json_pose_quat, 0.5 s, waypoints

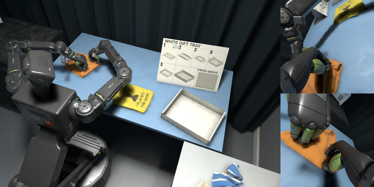R 543 37 825, 1 4 -100, 18 98 4, 28, tips 15 25 124, 21 69 125, 4 69 125, -13 70 122, -27 72 110. L 418 60 848, 0 1 -100, -52 85 1, 0, tips 14 -39 125, 21 -50 126, 4 -50 125, -13 -47 122, -27 -49 110. Base. Camera -430 -689 1892, 59 22 -78, 36 -93 1
{"right": {"position": [0.543, 0.037, 0.825], "rotation": [0.002, 0.089, 0.996, 0.021], "gripper": 0.028, "thumb": [0.015, 0.025, 0.124], "index": [0.021, 0.069, 0.125], "middle": [0.004, 0.069, 0.125], "ring": [-0.013, 0.070, 0.122], "little": [-0.027, 0.072, 0.110]}, "left": {"position": [0.418, 0.060, 0.848], "rotation": [0.001, 0.271, -0.963, -0.003], "gripper": 0.000, "thumb": [0.014, -0.039, 0.125], "index": [0.021, -0.050, 0.126], "middle": [0.004, -0.050, 0.125], "ring": [-0.013, -0.047, 0.122], "little": [-0.027, -0.049, 0.110]}, "base": [0.000, 0.000, 0.000]}

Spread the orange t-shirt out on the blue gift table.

{"right": {"position": [0.543, 0.036, 0.819], "gripper": 0.032, "thumb": [0.015, 0.022, 0.124], "index": [0.021, 0.070, 0.126], "middle": [0.004, 0.070, 0.126]}, "left": {"thumb": [0.020, -0.077, 0.104], "index": [0.019, -0.028, 0.115], "middle": [0.005, -0.041, 0.120], "ring": [-0.013, -0.048, 0.122], "little": [-0.027, -0.050, 0.109]}}
